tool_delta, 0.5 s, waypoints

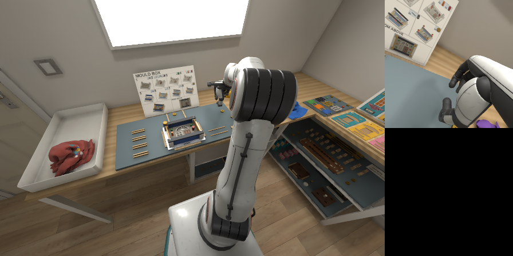R 168 544 735, 1 100 0, -7 1 100, 16, tips 24 40 155, 24 94 156, 9 62 105, -14 57 94, -31 55 84. Base. Camera 669, 0 74 68, 100 0 0

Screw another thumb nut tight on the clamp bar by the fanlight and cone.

R443525532499501459499t500500500i500500500m500500500r500500500l500500500 B500500500
